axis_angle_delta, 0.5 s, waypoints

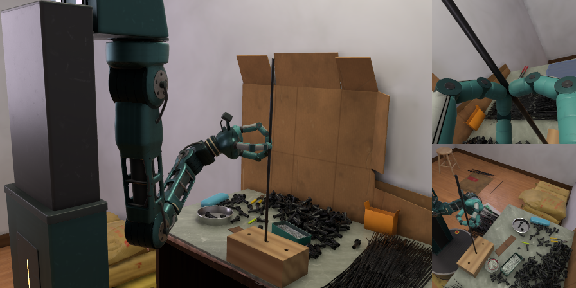R 467 -64 1087, 51 -86 1, -43 -26 -87, 2, tips 0 -6 136, 14 8 136, -6 3 136. Camera -410 -768 1303, 67 71 -19, 73 -68 2

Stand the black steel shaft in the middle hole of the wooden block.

position: 0.5 -0.2 -0.2; gripper: 0.0; thumb: 0.0 1.2 -1.1; index: -2.0 -1.1 -1.5; middle: 1.7 -1.0 -1.7
